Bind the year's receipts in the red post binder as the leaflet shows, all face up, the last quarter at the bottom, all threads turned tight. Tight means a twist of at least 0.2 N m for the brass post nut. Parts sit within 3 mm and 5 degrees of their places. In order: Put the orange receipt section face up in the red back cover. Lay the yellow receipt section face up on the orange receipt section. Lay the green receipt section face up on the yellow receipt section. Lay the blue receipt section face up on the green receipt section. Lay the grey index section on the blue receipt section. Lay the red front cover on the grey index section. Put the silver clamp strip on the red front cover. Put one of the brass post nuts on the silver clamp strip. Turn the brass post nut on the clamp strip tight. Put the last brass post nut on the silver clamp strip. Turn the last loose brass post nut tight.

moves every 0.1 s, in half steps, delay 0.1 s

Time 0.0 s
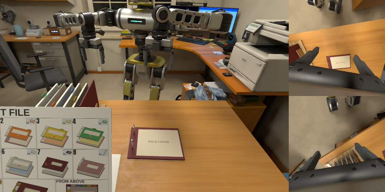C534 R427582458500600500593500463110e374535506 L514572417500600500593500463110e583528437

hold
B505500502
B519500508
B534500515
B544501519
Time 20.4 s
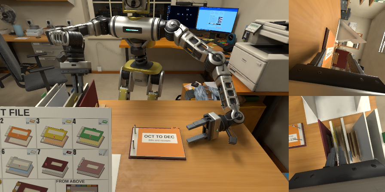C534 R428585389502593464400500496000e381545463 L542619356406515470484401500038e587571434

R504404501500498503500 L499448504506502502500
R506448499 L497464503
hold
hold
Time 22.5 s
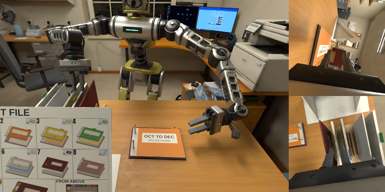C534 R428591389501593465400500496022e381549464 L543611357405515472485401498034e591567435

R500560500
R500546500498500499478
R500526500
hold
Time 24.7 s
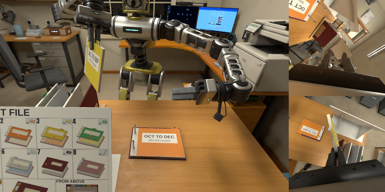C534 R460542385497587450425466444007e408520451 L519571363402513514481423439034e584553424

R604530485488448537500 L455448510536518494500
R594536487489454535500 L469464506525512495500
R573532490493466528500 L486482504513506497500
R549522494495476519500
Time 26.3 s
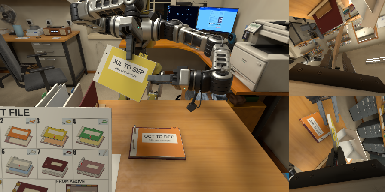C534 R486551382494580440470442424007e426520447 L500562367405510530470441425034e576550419

R500500500 L457508511
L468504510500500500466
L482502506
hold
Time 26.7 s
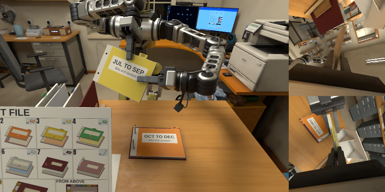C534 R485551382494580440470442425007e426520447 L493564369405510530470442425007e574551418

hold
R502500501500498500516
hold
hold
R500500500
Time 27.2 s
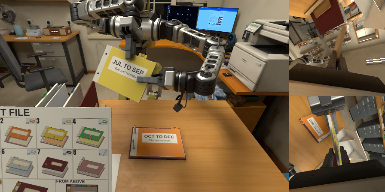C534 R486551382494580440470442424023e425520447 L493564369405510530470442425007e574551418

R500498500
R499490507
R502478517
R504460529
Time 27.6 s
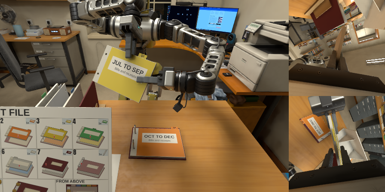C534 R486549383495580440471442424023e425519447 L493564369405510530470442425007e574551418

R504448539 L503500500499498502500
R504442545 L511510496492494504500
R504444542 L523524491482490506500
R506454534 L542544483467482509500
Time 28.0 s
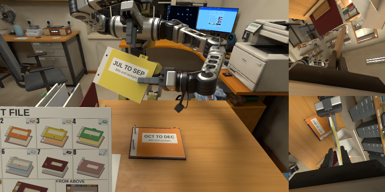C534 R486537392495580440471442424023e425512450 L495566368404511525474436428007e577552420

R502468523 L558560478454476511500
R501486511 L571572474445472509500
R500496503 L575576472440468507500
L577578470438468503500
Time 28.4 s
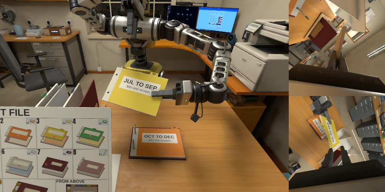C534 R487533395495580440471442424023e425510451 L509581363401511501490412454007e587558429

L575578472439468499500
L571576474444470495500
L560574477453476494500
L541570485467484496500
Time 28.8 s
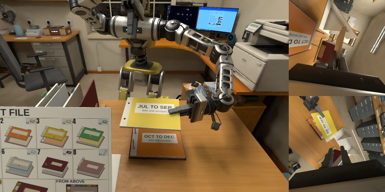C534 R487533395495580440471442424023e425510451 L525597357403509476492401492007e592564436

L522564492481490497500
L510554498490494500500e485524496
L504544498
L500524500
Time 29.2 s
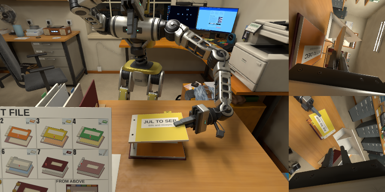C534 R487533395495580440471442424023e425510451 L528610356405508470491400501007e589570435

hold
hold
L500498500
hold
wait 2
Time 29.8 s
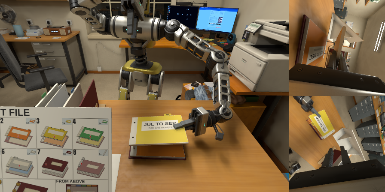C534 R487533395495580440471442424023e425510451 L528611356405509470491400501007e589571435

hold
hold
L498498499
hold
hold
L500498500
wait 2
L502500501
L502502501502502501500
L502506501
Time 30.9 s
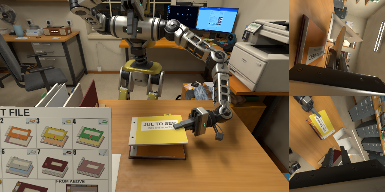C534 R487533395495580440471442424023e425510451 L528611356405509470491400500007e589571435

L500510500
L500512500
L500510500
L500510500
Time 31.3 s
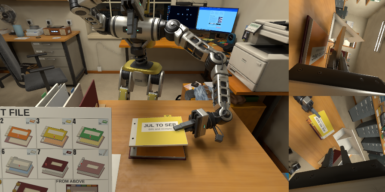C534 R487533395495580440471442424023e425510451 L528613356405509471491400500007e587572434

L500510500
L502506501
L502502501
hold
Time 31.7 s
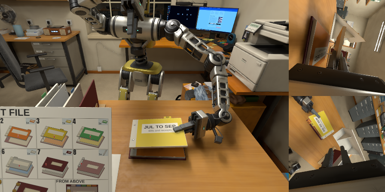C534 R487533395495580440471442424023e425510451 L528615356405509471491400500007e587573434

hold
R483508499501506496500 L497508500500500497500
R463520498502512491500 L497516500498500493500
R436534496503518484500 L497520500499500492500
R416546495504524480500 L499518502499500492540
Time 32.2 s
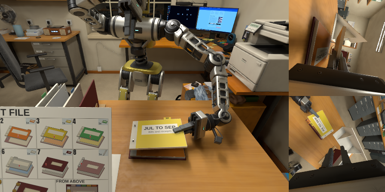C534 R482536395495581441464444426023e417513451 L528617356405512471487401501007e586573434

R403554495507530480500 L499510502499500494540
R399556494508530478500 L503502500500500497540
R399556494508530478500 L518500500500500500510
R396556494508532478500 L537500499
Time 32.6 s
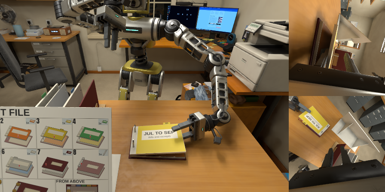C534 R461547393496584446440455434023e399523454 L528619356406515471484401501053e586573434

R397556495508532478500 L552500499
R399554494508532478500 L558500499
R397554492507534480500 L555500499
R397554492508534481500 L545500499
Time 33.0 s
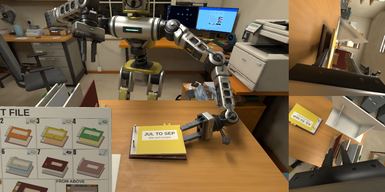C534 R439559392498588452420470448023e384533462 L539619356406515471484401501053e586573434

R397556495508532481500 L526500500
R397556495508532481500
R396556494508534484500 L500500500
R397554492508534484500
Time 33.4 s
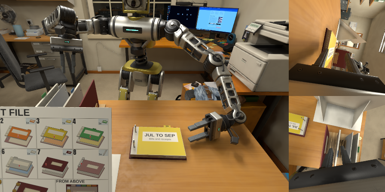C534 R417571390500591458406485468023e375541470 L544619357406515471484401501053e586573434

R401554494508534484500
R409550494507530485500
R430538497505524488500
R452524499504516493500
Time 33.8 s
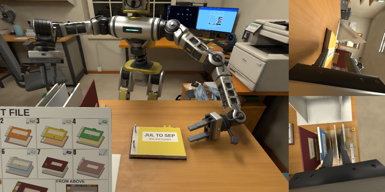C534 R397582388501593463400498490023e371546475 L544619356406515471484401501053e586574434

R476512498503508497500
hold
hold
hold
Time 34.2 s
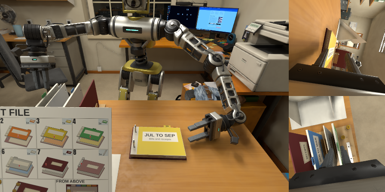C534 R392585388502593465400500496023e371547475 L544619356406515471484401501053e586574434

hold
hold
R500500500
L500502500
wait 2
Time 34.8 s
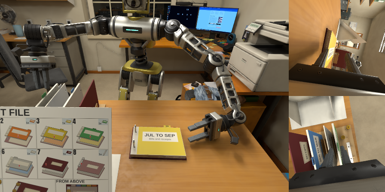C534 R392585388502593464400500496023e371547475 L544619356406515471484401501053e586574434

hold
R500512500
R500526500
R500540500
R500546500
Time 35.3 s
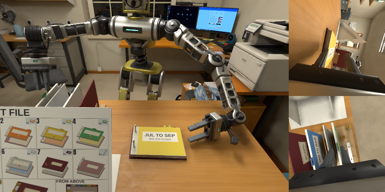C534 R392588388501593464400500496023e371549476 L544619356406515471484401501053e586574434

R500548500500502500500
R500548500
R500542500
R500532500500500500476
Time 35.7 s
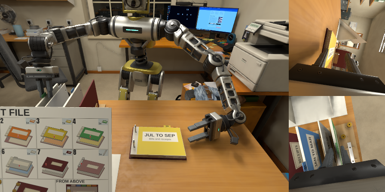C534 R392598388501593465400500497023e371553476 L544619356406515471484401501053e586574434

R500516500
R500506500
hold
R500504500
R500488500
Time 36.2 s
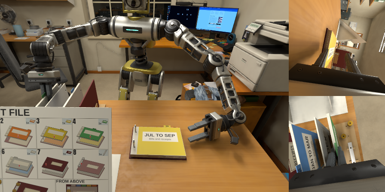C534 R392601388501593464400500496008e371554476 L544619356406515471484401501053e586574434

R500468500
R500434500
R502408501
R500394500
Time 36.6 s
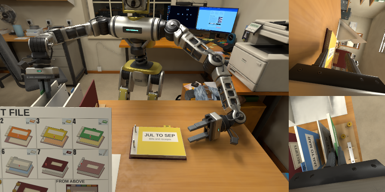C534 R392592388501594465400500497008e371549476 L544619356406515471484401501053e586574434

R501392498
R506390499499498502500
R513392500499496502500
R537404497496488505500e518448481
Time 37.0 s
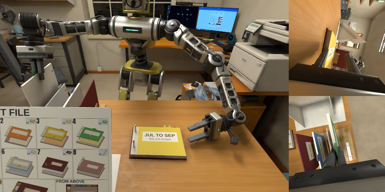C534 R393569388501593464400499496008e373539473 L544619356406515471484401501053e586574434

R565424494494478511500 L500498500500500500480
R587452492492470516500 L504482501
R600476492490466518500 L506460502502500501500
R609488491490464518500 L498432506510504503500
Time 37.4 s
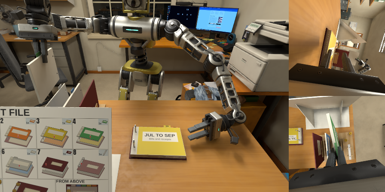C534 R408555387499592460403490479008e378532467 L544617356406515471484401500033e588571435

R609492491492464519500 L484410510522510505500
R609496491492464519500 L461402512535518508500
R609496491492464519500 L442404514546522510500
R609494491492464522500 L430406515555526509500
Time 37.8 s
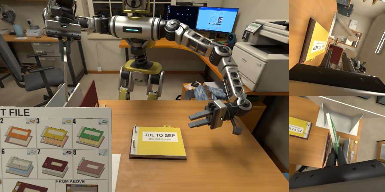C534 R431554385498589454414475455008e388530460 L538598359403515482488402483033e592562435

R609492491492464522500 L431406518557526506500e477464462
R609494491492466522500 L431408518557528503500e466468459
R607494490492466522500 L432408516555528499500e459470458
R609494491491466524500 L433412515554526495500
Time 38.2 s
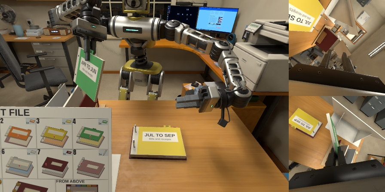C534 R454552384496585448434459437008e402526452 L523578362401513508485417447033e586555426

R607494493492466525500 L440416513549524494500
R603494495494468523500 L453434510539518494500
R594494493493472520500 L468456507527512496500
R573494493494478516500 L485478506514508499500
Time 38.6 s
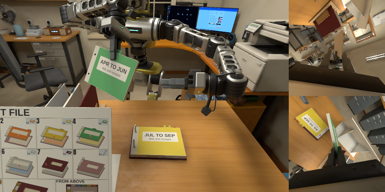C534 R477552382495582443459446426008e420522447 L512562364404512527472438426033e577550420

R549496497495486512500 L496492502
R523498498498492506500 L499498502500500500500
hold
L500500500
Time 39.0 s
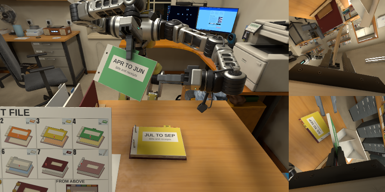C534 R486551382495580440470442424008e425521447 L511561365405511529470441425033e577550419

hold
R502498501499500502500
hold
hold
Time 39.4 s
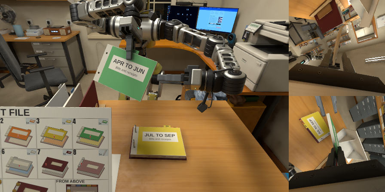C534 R486551382495580440471441424008e426521447 L511561364405511529470441425033e576550419

hold
L487502503
L474504507
L461506512
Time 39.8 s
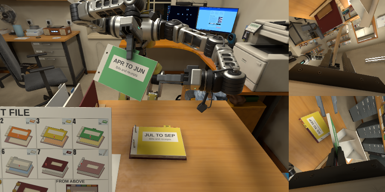C534 R486551382494580440471441424008e426521447 L509561365405511529470441425033e576550419

L454506514
L450506516
L450506516502498501500
L459506512
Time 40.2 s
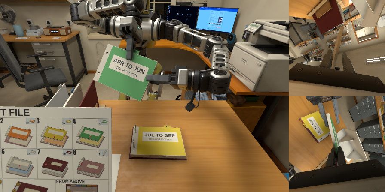C534 R486551382494580440471441424008e426521447 L499562368405511529470441425033e576551419

L470506509500500500466
L483502504
L495500503500500500500
R502500501
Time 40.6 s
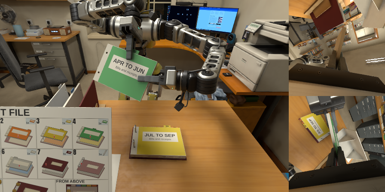C534 R485551382494580440471441424008e425521447 L494563369405510529471441424007e576552419

R500500500500500500516
hold
hold
hold
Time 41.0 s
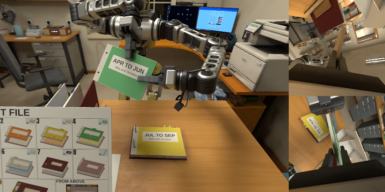C534 R485551382494580440471442424024e425521447 L493563369405511529471441424007e576552419

R502500501
R504490508
R503476518
R503460531
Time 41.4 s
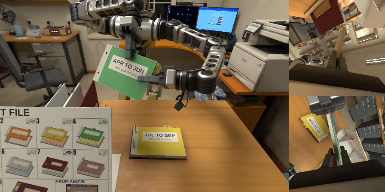C534 R486550383494580440471441424024e425519447 L494563369405511529471441424007e576552419

R502448538 L501500498
R505442544 L511512496492496504500
R505444544 L523526491481490507500
R505456535 L542544483467482509500
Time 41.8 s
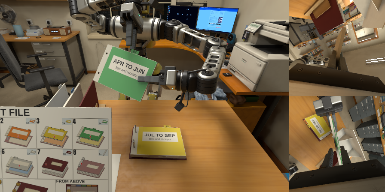C534 R486539391495580440471441425024e425513450 L495565369404511526473438427007e578553420

R502470523 L558560478454474511500
R500484510 L570574472445470509500
L574578470441470505500
L575580469438470503500
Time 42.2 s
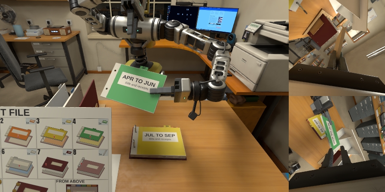C534 R487533395494580440471441424024e425510451 L508579364401511504489414450007e588559429

L577580470439468499500e530522536
L571578474444470495500
L559572479453476494500
L540570484467484496500
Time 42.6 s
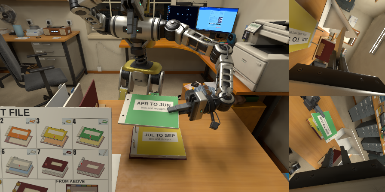C534 R487533395494580440471441424024e425510451 L524595358403509478493401488007e592564436

L523564491481490497500
L508554496491496498500
L503544500
L500524500
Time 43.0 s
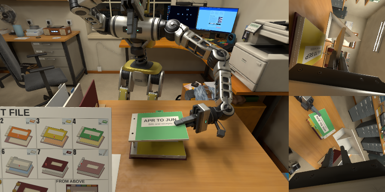C534 R487533395494580440471441424024e425510451 L528608356405509470491400500007e589571435

hold
R502500501
hold
L500500500
hold
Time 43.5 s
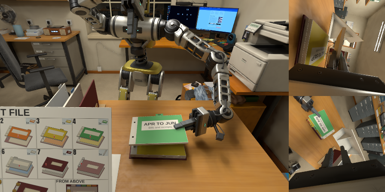C534 R487533395494580440471441424024e425510451 L528611356405509471491400500007e589571435

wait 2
L500500500500498503500
L503502500
L503504500
L501506498499500502500
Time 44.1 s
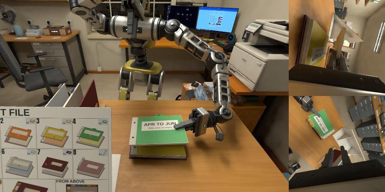C534 R487533395494580440471441424024e425510451 L529611356405508470491400500007e588572435

L500510500
L500512500
L499512502
L500510500
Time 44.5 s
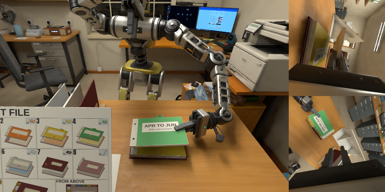C534 R487533395494580440471441424024e425510451 L529614356405508470491400500007e587573435

hold
hold
hold
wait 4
R487510500501506496500 L500506500500500497500
